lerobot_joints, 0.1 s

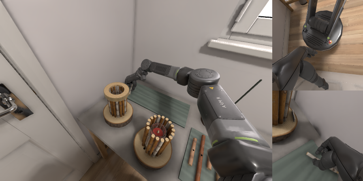R joints 103 38 -107 57 130 -53 -53, 659 -245 816, 0 0 -100, 53 85 0, 7, tips 15 31 124, 15 62 126, 6 44 74, -10 40 66, -22 39 59. L joints 11 61 -43 137 50 -85 -55, 221 262 639, 16 45 -88, 38 79 48, 96, tips 15 12 123, 21 -106 124, 4 -106 125, -13 -107 122, -28 -104 102. Torso joints 182. Base. Head -24 32. Camera 158 -37 1273, 68 -35 -65, -40 -91 7
{"right_j1.pos": 103.2, "right_j2.pos": 38.4, "right_j3.pos": -107.3, "right_j4.pos": 57.3, "right_j5.pos": 130.0, "right_j6.pos": -53.4, "right_j7.pos": -53.1, "right_grip.pos": 7, "right_thumb_x.pos": 14.7, "right_thumb_y.pos": 31.4, "right_thumb_z.pos": 124.3, "right_index_x.pos": 15.2, "right_index_y.pos": 62.3, "right_index_z.pos": 125.6, "right_middle_x.pos": 6.5, "right_middle_y.pos": 43.8, "right_middle_z.pos": 74.5, "right_ring_x.pos": -10.3, "right_ring_y.pos": 40.2, "right_ring_z.pos": 65.8, "right_little_x.pos": -21.6, "right_little_y.pos": 39.3, "right_little_z.pos": 59.4, "left_j1.pos": 11.5, "left_j2.pos": 61.4, "left_j3.pos": -42.6, "left_j4.pos": 137.2, "left_j5.pos": 50.3, "left_j6.pos": -85.2, "left_j7.pos": -54.5, "left_grip.pos": 100, "left_thumb_x.pos": 15.1, "left_thumb_y.pos": 12.0, "left_thumb_z.pos": 123.1, "left_index_x.pos": 21.1, "left_index_y.pos": -105.7, "left_index_z.pos": 124.2, "left_middle_x.pos": 4.0, "left_middle_y.pos": -106.2, "left_middle_z.pos": 125.3, "left_ring_x.pos": -12.5, "left_ring_y.pos": -106.9, "left_ring_z.pos": 121.5, "left_little_x.pos": -28.1, "left_little_y.pos": -104.4, "left_little_z.pos": 102.2, "t1.pos": 182.3, "forward.pos": 0.0, "left.pos": 0.0, "turn_left.pos": 0.0, "pan.pos": -24.2, "tilt.pos": 32.0}

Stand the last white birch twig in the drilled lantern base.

{"right_j1.pos": 102.4, "right_j2.pos": 38.6, "right_j3.pos": -107.1, "right_j4.pos": 57.6, "right_j5.pos": 129.7, "right_j6.pos": -52.6, "right_j7.pos": -53.3, "right_grip.pos": 7, "right_thumb_x.pos": 14.7, "right_thumb_y.pos": 31.1, "right_thumb_z.pos": 124.3, "right_index_x.pos": 15.2, "right_index_y.pos": 62.4, "right_index_z.pos": 125.6, "right_middle_x.pos": 6.5, "right_middle_y.pos": 43.7, "right_middle_z.pos": 74.5, "right_ring_x.pos": -10.4, "right_ring_y.pos": 40.2, "right_ring_z.pos": 65.9, "right_little_x.pos": -21.2, "right_little_y.pos": 39.8, "right_little_z.pos": 59.5, "left_j1.pos": 11.4, "left_j2.pos": 61.5, "left_j3.pos": -42.5, "left_j4.pos": 137.2, "left_j5.pos": 50.3, "left_j6.pos": -85.2, "left_j7.pos": -54.5, "left_grip.pos": 100, "left_thumb_x.pos": 15.1, "left_thumb_y.pos": 12.0, "left_thumb_z.pos": 123.1, "left_index_x.pos": 21.1, "left_index_y.pos": -105.6, "left_index_z.pos": 124.2, "left_middle_x.pos": 4.0, "left_middle_y.pos": -106.2, "left_middle_z.pos": 125.3, "left_ring_x.pos": -12.5, "left_ring_y.pos": -106.9, "left_ring_z.pos": 121.5, "left_little_x.pos": -28.1, "left_little_y.pos": -104.4, "left_little_z.pos": 102.2, "t1.pos": 182.3, "forward.pos": -0.1, "left.pos": 0.0, "turn_left.pos": 0.0, "pan.pos": -24.2, "tilt.pos": 32.0}
